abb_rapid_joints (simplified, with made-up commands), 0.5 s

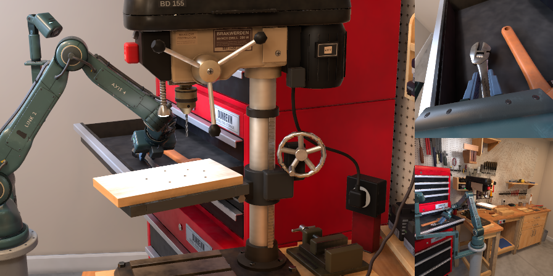R joints -7 29 107 -64 34 -57, 357 260 1045, -23 72 -65, 96 30 -1, 20. Camera 435 -1536 1566, 5 97 -26, 100 -6 -1
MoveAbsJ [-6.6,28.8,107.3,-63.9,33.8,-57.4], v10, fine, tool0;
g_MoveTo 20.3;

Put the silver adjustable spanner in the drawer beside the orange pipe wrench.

MoveAbsJ [-7.6,31.8,107.7,-63.0,32.9,-62.1], v50, fine, tool0;
g_MoveTo 0.3;
